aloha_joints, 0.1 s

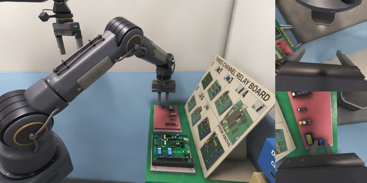R joints 14 55 3 59 -25 64 -25, 609 -344 38, 0 0 -100, -38 92 0, 22. L joints -44 25 1 83 -15 87 47, 377 -16 319, 0 0 -100, 0 100 0, 110. Torso joints 507. Base. Camera -75 -631 460, 76 49 -43, 52 -85 -4
[-0.763, 0.436, 0.017, 1.441, -0.255, 1.519, 0.825, 1.00, 0.250, 0.951, 0.054, 1.029, -0.432, 1.119, -0.432, 0.20, 0.507, 0.000, 0.000, 0.000]

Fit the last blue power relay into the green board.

[-0.763, 0.436, 0.017, 1.441, -0.255, 1.519, 0.825, 1.00, 0.250, 0.951, 0.054, 1.029, -0.432, 1.119, -0.433, 0.09, 0.507, 0.000, 0.000, 0.000]
